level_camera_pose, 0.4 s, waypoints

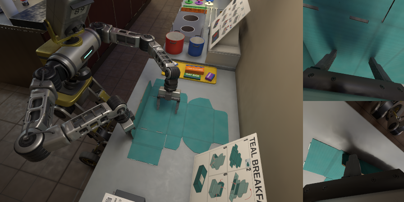R -108 701 447, 12 99 12, -53 -4 85, 0. L 84 735 599, -9 94 -34, 97 0 -26, 90. Base. Camera 753, 0 74 67, 100 0 0
R473675362512599512447496585000 L521684400491594466597500474090 B500500500

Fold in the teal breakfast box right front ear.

R484674364512599511472492596000 L520689400491594467596500474090
